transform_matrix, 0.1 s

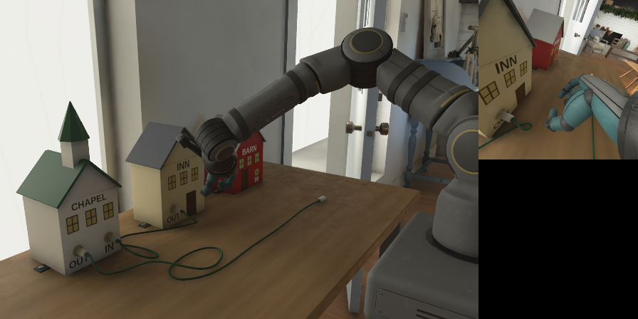R 581 18 851, 50 -4 -86, -7 -100 0, 15, tips 14 20 90, 14 59 92, 5 36 62. Base. Camera 16 727 1181, 55 -79 -27, -82 -57 0
matrix: 0.863 -0.071 0.501 0.581 -0.060 -0.997 -0.037 0.018 0.502 0.002 -0.865 0.851; gripper: 0.015; thumb: 0.014 0.020 0.090; index: 0.014 0.059 0.092; middle: 0.005 0.036 0.062
base: 0.000 0.000 0.000

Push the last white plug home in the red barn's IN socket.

matrix: 0.863 -0.071 0.501 0.581 -0.059 -0.997 -0.039 0.018 0.502 0.004 -0.865 0.852; gripper: 0.016; thumb: 0.013 0.019 0.091; middle: 0.005 0.037 0.061
base: 0.000 -0.024 0.000
